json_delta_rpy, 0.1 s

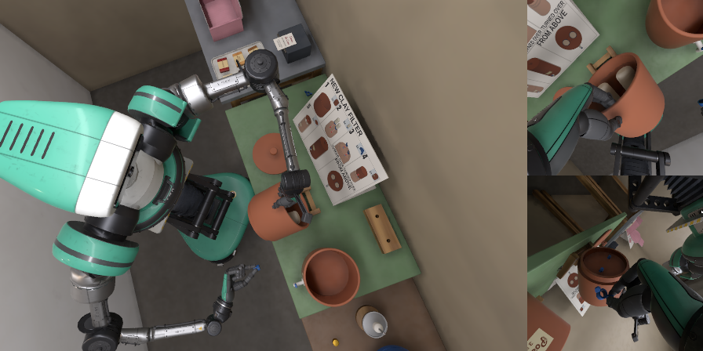R 412 -130 140, 65 76 3, -75 64 -18, 0, tips 15 39 124, 16 52 126, 6 45 62, -10 43 56, -22 42 51. L 411 96 246, -54 -51 -67, -49 -45 74, 0, tips 17 -47 121, 24 -62 126, 12 -62 127, -10 -43 56, -22 -42 51. Base. Camera 498 0 1191, -17 18 -97, 92 38 -9

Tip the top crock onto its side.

{"left": {"position": {"x": 7.0, "y": 6.2, "z": -3.1}, "rotation": {"roll": -0.9, "pitch": 1.1, "yaw": 0.2}}}
